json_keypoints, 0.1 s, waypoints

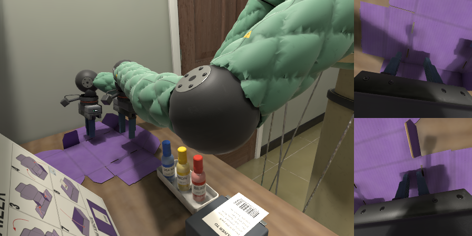R 864 -242 41, 14 14 -98, 55 -84 -4, 19. L 709 -126 83, 14 9 -99, 54 -84 0, 54. Base. Camera 626 597 451, -12 -90 -42, -98 16 -6
{"right": {"points": [847.2, -258.4, 158.3, 853.5, -225.9, 41.4, 874.6, -258.2, 39.9]}, "left": {"points": [692.0, -136.9, 201.5, 728.8, -157.4, 83.3, 689.0, -95.6, 83.1]}, "base": [0.0, 0.0, 0.000]}

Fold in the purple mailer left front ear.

{"right": {"points": [828.5, -267.2, 146.9, 824.7, -208.9, 30.9, 879.0, -292.3, 29.9]}, "left": {"points": [599.1, -170.2, 214.2, 634.6, -158.5, 99.7, 623.6, -141.8, 99.7]}, "base": [-0.2, 0.0, -0.001]}
